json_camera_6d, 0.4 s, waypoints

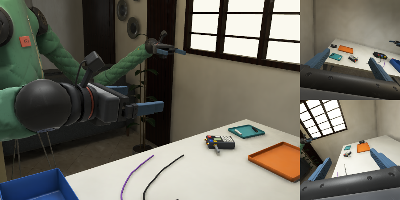R -24 -4 600, 74 -7 67, 66 29 -69, 110. L 128 -242 1414, 57 32 -76, -82 11 -57, 110. Camera 1283, 2 -96 -29
{"right": {"position": [-0.024, -0.004, 0.600], "rotation": [0.150, -0.954, -0.259, 0.660, 0.291, -0.692], "gripper": 0.110}, "left": {"position": [0.128, -0.242, 1.414], "rotation": [0.100, -0.942, -0.320, -0.817, 0.106, -0.567], "gripper": 0.110}}

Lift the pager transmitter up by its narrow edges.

{"right": {"position": [-0.023, -0.044, 0.589], "rotation": [0.149, -0.955, -0.258, 0.660, 0.290, -0.693], "gripper": 0.110}, "left": {"position": [0.129, -0.282, 1.402], "rotation": [0.099, -0.942, -0.319, -0.817, 0.107, -0.566], "gripper": 0.110}}
